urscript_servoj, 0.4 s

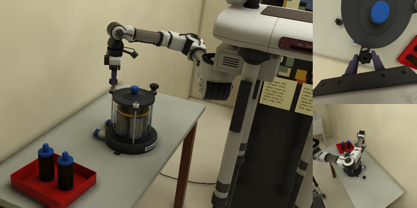R joints 62 96 -78 109 -81 100 -162, 700 -58 273, 1 -1 -100, -51 86 -1, 38. Torso joints 667. Base. Camera -6 1224 880, 32 -84 -43, -91 -40 9
servoj([1.0833, 1.6689, -1.3547, 1.9081, -1.4167, 1.7372, -2.8248])
rq_move(167)
set_torso([0.667])
set_base([0.000, 0.000, 0.0000])

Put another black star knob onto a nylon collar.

servoj([1.0851, 1.6579, -1.3702, 1.9147, -1.4312, 1.7258, -2.8234])
rq_move(253)
